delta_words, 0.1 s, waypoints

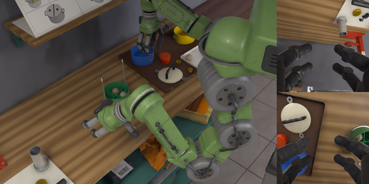R 5 783 1149, -1 100 0, -63 -1 -78, 38, tips 18 -27 146, 18 27 146, -18 27 147, -18 -27 146. L -176 721 676, -63 66 41, -54 0 -84, 35, tips 18 26 147, 18 -26 146, -18 -26 146, -18 26 146. Base. Camera 997, -4 67 74, 100 6 0

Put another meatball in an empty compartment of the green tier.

R right 45 down 20 away 26 cw 16 tipright 1 close 1t500500500i500500500m500500500r500500500 L right 0 tipaway 0 open 1t500501500i500500501m500500501r500500501
